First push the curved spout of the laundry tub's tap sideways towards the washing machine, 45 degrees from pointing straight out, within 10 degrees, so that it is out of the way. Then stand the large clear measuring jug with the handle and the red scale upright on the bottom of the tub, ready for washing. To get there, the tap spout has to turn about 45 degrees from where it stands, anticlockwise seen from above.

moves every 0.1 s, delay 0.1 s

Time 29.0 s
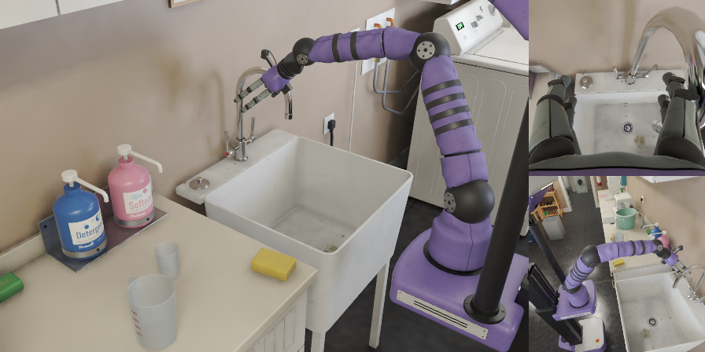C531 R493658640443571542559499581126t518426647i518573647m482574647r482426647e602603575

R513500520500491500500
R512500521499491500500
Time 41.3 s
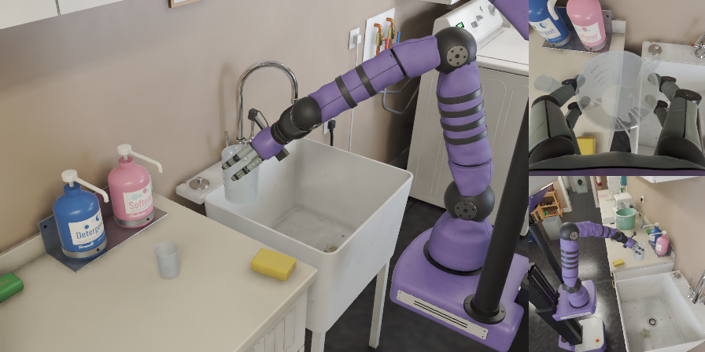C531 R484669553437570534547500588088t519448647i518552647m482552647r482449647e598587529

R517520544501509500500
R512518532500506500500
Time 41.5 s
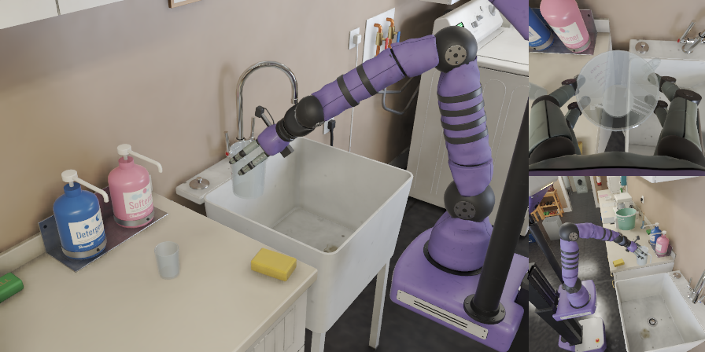C531 R489672564440570539554500584088t519448647i518552647m482552647r482449647e598587530

R507513521500504500500e490502493
R505511515500503500500e487502483
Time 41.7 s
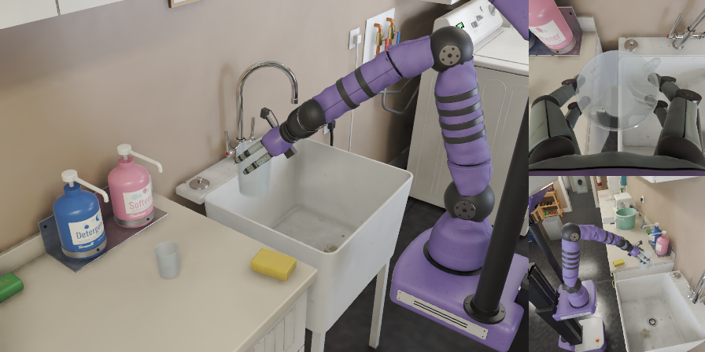C531 R492676572442570541558500582088t519448647i518552647m482552647r482449647e597588531

R504510513500503500500e487503482
R506510517500504500500e486504484
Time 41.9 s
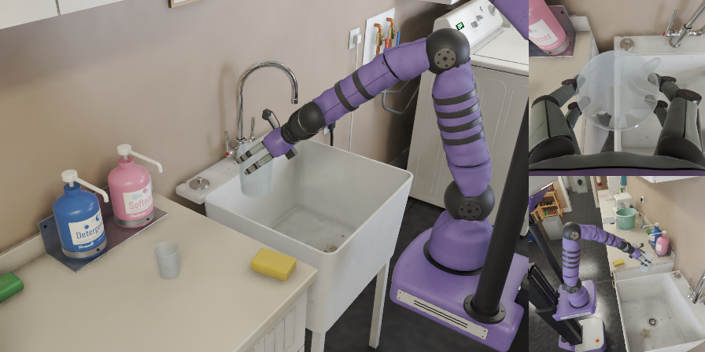C531 R492679575442570542559500581088t519448647i518552647m482552647r482449647e594588528

R507513518501504500500e481505482
R507518519501504500500e474510478
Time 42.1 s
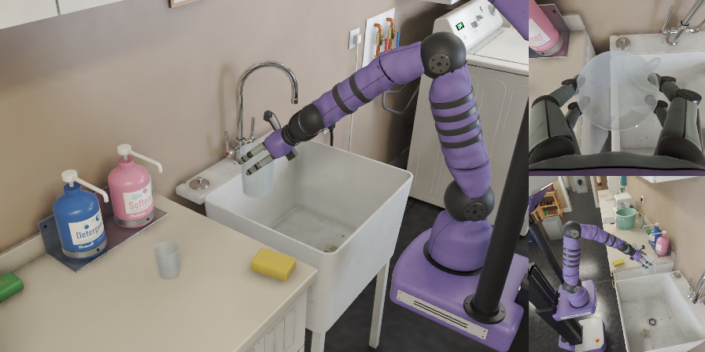C531 R494682579444570544562501579088t519448647i518552647m482552647r482449647e591589524

R506521522500504500500e469514477
R506523525500504500500e465517481
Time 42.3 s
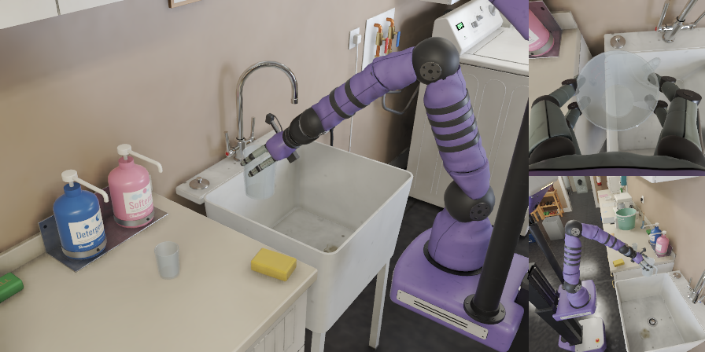C531 R495686583445570545564500577088t519448647i518552647m482552647r482449647e585591519

R507531528501505500500e458524486
R507540529501505500500e454530494
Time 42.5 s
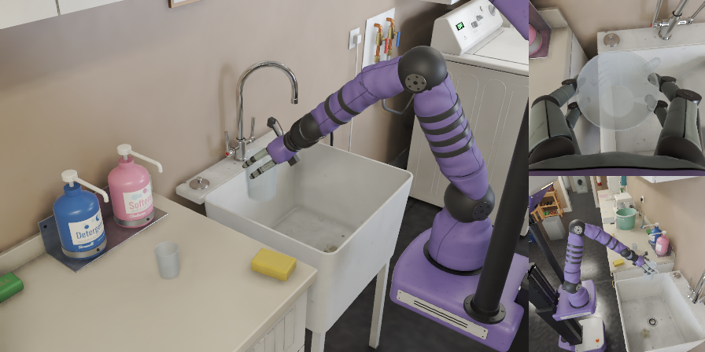C531 R497693590447570547567500575088t519448647i518552647m482552647r482449647e573598514

R506545530501505500500e455533504
R505547528500505500500e459534512
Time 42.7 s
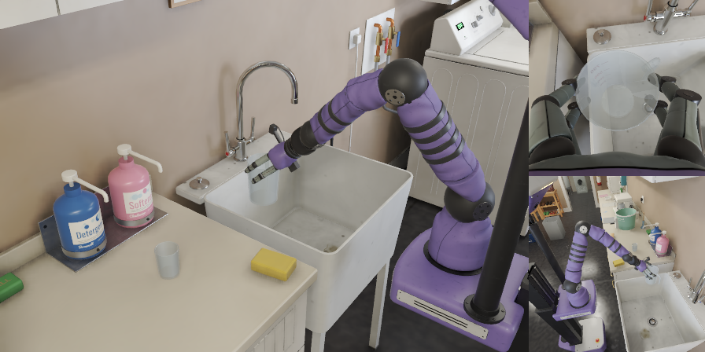C531 R498700595448570549569500573088t519448647i518552647m482552647r482449647e568601514

R505548526500505500500e463534519
R504547526500504500500e467535522
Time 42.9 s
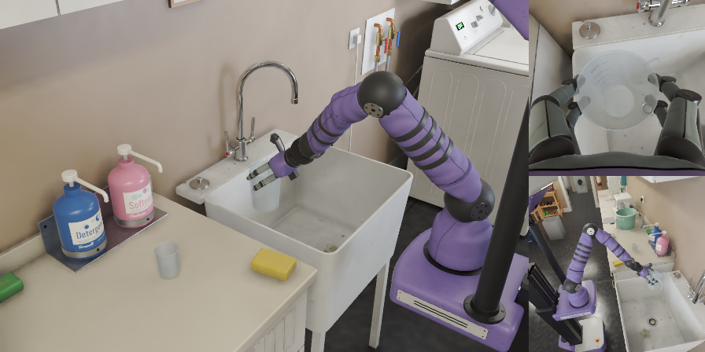C531 R499711601450570551571500570088t519448647i518552647m482552647r482449647e558609517

R504547526500504500500e468539521
R504548525500504500500
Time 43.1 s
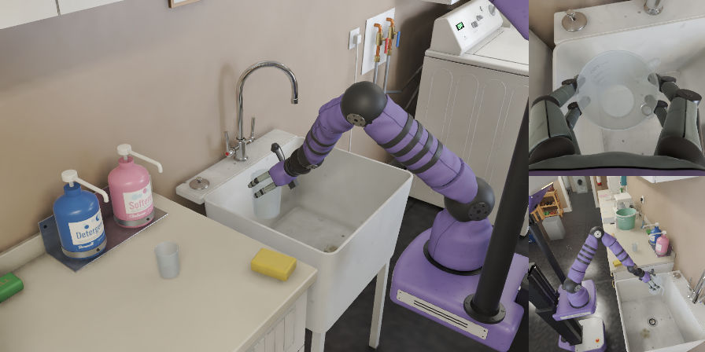C531 R500721607452570553574500568088t519448647i518552647m482552647r482449647e551616521

R505548525501504500500
R505548525501504500500e479543523
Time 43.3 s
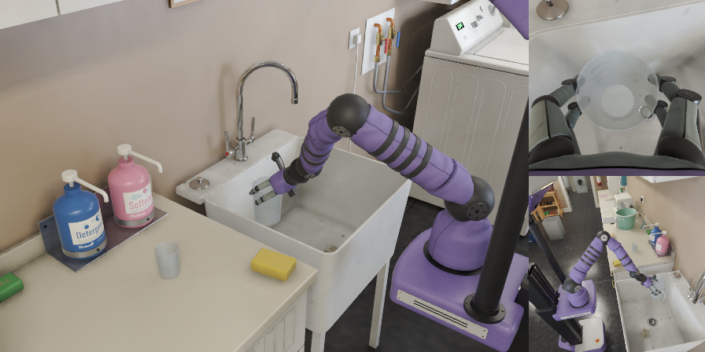C531 R500732613454570554576500565088t519448647i518552647m482552647r482449647e544626526

R504548523500504500500e483542524
R503549520500504501500e484546519
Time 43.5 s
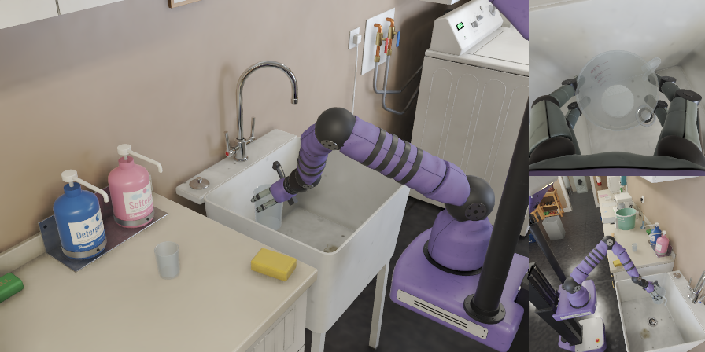C531 R501743619455570556578499563088t519448647i518552647m482552647r482449647e539635531

R502551512e485549512
R502552506500501500500e487551507
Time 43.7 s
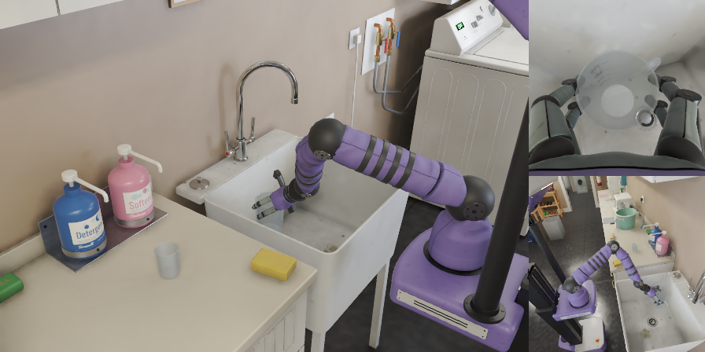C531 R502754623457570557580500560088t519448647i518552647m482552647r482449647e535646536

R500547503e490549503
R500541501e494540502
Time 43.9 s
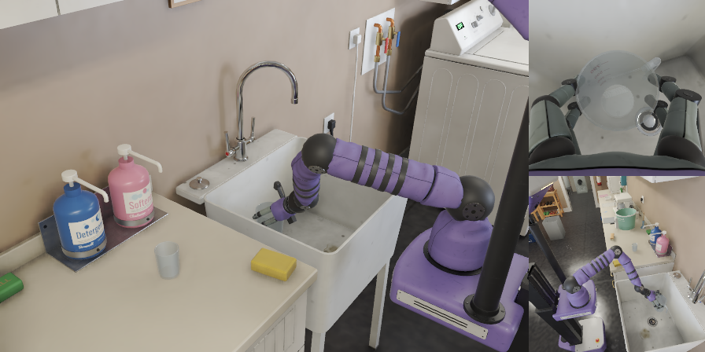C531 R502766625457570558580500560088t519448647i518552647m482552647r482449647e533657537

R501530499e497529501
R501519499e498520498
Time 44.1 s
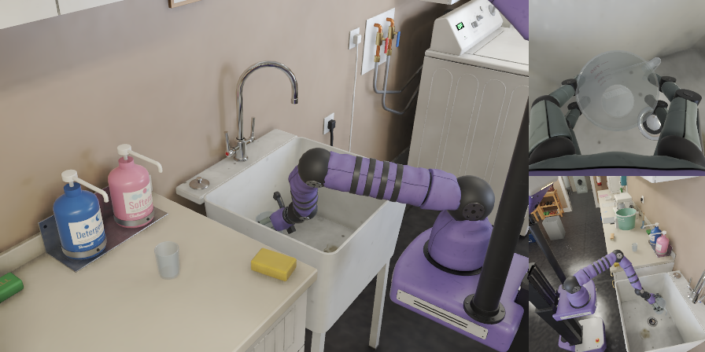C531 R502776625457570558580500560088t519448647i518552647m482552647r482449647e531666538

R500513499
R500509500
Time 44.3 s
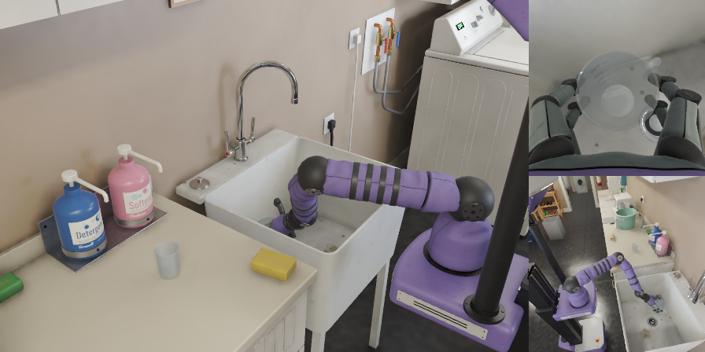C531 R502781625457570558580500560088t519448647i518552647m482552647r482449647e531672538

R501505500
hold
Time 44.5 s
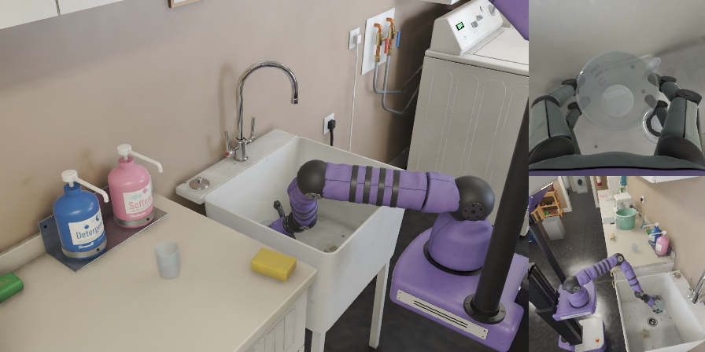C531 R502783625457570558580500560088t519448647i518552647m482552647r482449647e531673538

hold
hold
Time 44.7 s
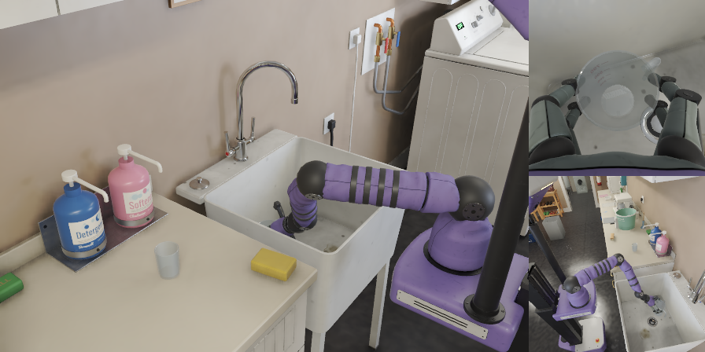C531 R502783625457570558580500560088t519448647i518552647m482552647r482449647e531673538

R500500500t500513500i500481500m500480500r500519500
R500499500t500504500i500494500m500494500r500505500
R500498500t500499500i500501500m500501500r500499500
Rt500499500i500501500m500501500r500499500
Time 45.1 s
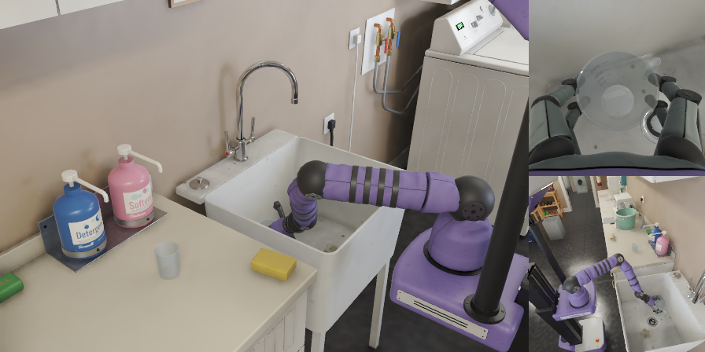C531 R502783625457570558580500560090t519447646i518553647m482553647r482448647e531673538

R500497500t500498500i500501500m500502500r500498500
R500496500t500498500i500502500m500502500r500498500
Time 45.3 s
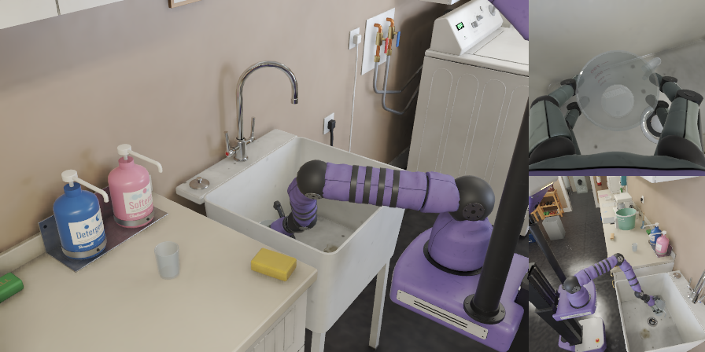C531 R502783625457570558580500560092t519446646i518554647m482554646r482447647e531673538

R500489499t500494500i500506500m500506500r500493500
R502481498t500489500i500512500m500511500r500488500
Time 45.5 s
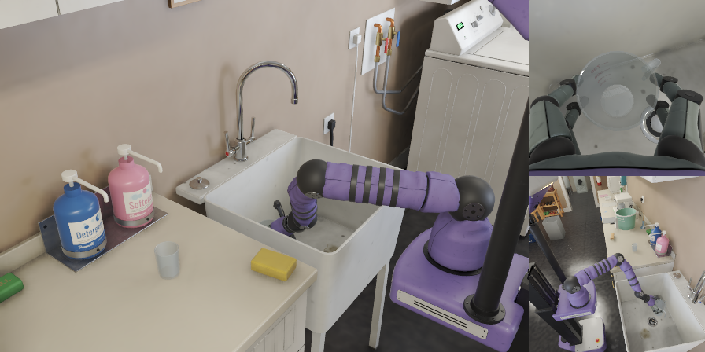C531 R502782625457570558580500560094t519445646i518555647m482555647r482446647e531672538

R503471496t500487500i500516500m500515500r500484500e502472496
R504463494t500486500i500514500m500514500r500485500e503466491
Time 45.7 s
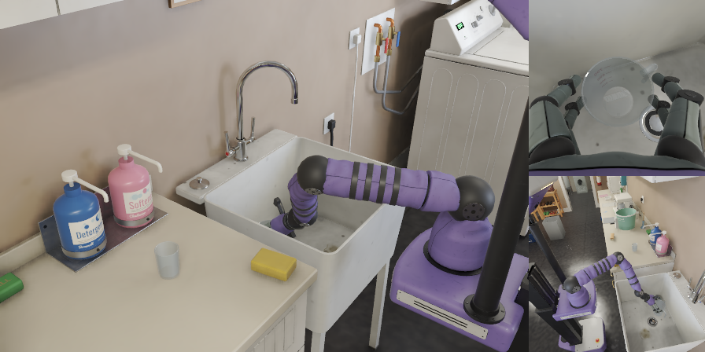C531 R503778625457570558580500560104t519440647i518560647m482560647r482441647e531668538

R505457493m500509500e506459491
R506454492e509456491
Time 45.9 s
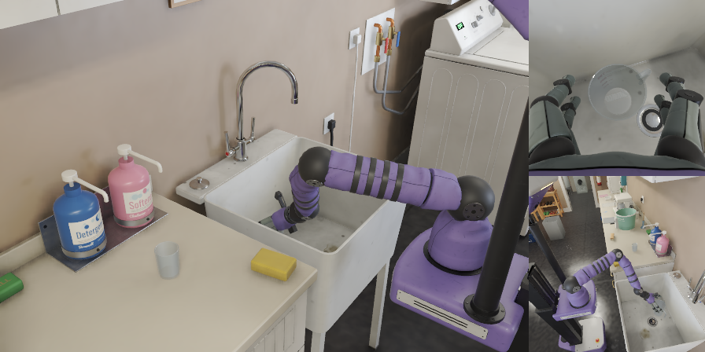C531 R504770624457570558580500560124t519431647i518571647m482570647r482430647e531661536

R507453491e513452492
R507452489e516452490
